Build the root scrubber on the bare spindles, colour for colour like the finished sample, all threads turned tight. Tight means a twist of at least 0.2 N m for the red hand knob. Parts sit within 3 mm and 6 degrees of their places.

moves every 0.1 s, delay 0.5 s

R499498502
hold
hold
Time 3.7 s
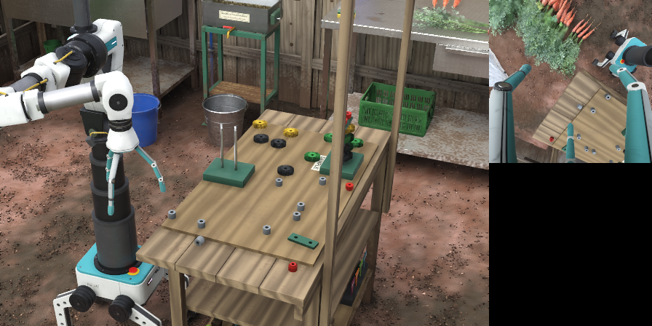C531 R416763655500600500534500594175t500404700i583548700m417548700e327705667

R500499501
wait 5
R499497502
R499494502
R499490502
R499491502
hold
hold
R500498501
hold
B500501500
B501509498
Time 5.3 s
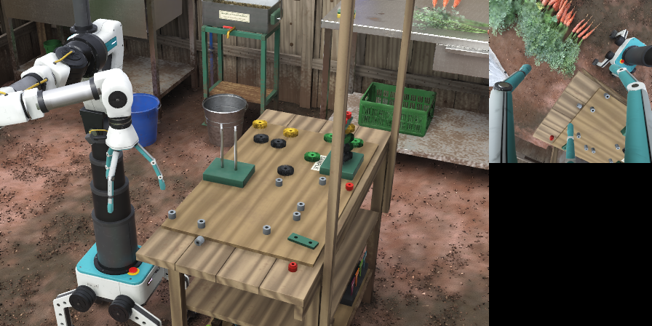C531 R416761655500600500534500594175t500404700i583548700m417548700e327705667

B504522493
B507538489
B509550486
B510556485
B510555485
B509548486
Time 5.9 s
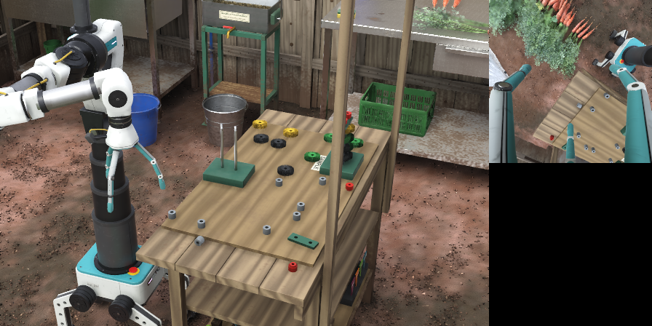C531 R416761655500600500534500594175t500404700i583548700m417548700e327705668

B507536489
B504521493
hold
hold
hold
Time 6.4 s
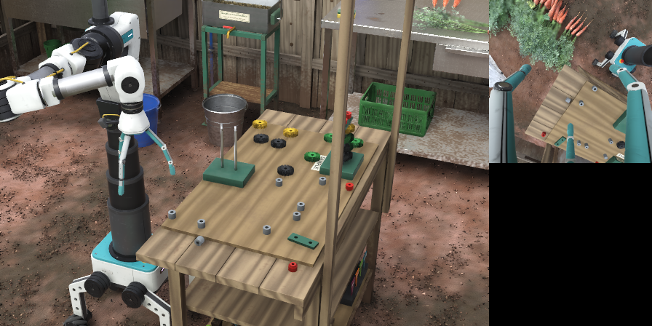C531 R423760677500600499538501592175t500404700i583548700m417548700e334706692

hold
hold
hold
hold
hold
